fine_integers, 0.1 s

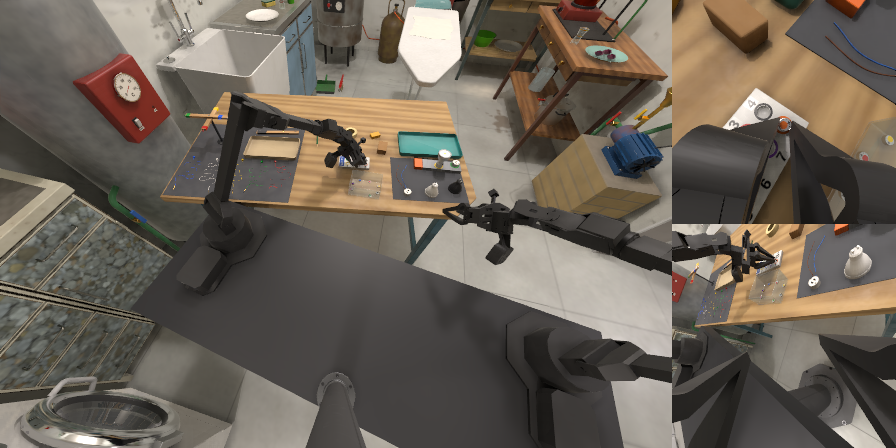R 301 -147 181, 31 69 -65, 60 -67 -43, 66. L 555 179 28, 36 -47 -81, -80 -60 0, 11. Camera -144 25 691, 48 19 -85, 37 -93 0
30084,-14679,18091,-22971,-6376,-7011,6600,55479,17926,2759,24643,-12285,8023,1065

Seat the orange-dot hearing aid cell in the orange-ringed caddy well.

30069,-14671,18114,-22967,-6380,-7017,6600,55533,17974,2599,24660,-12287,8044,668
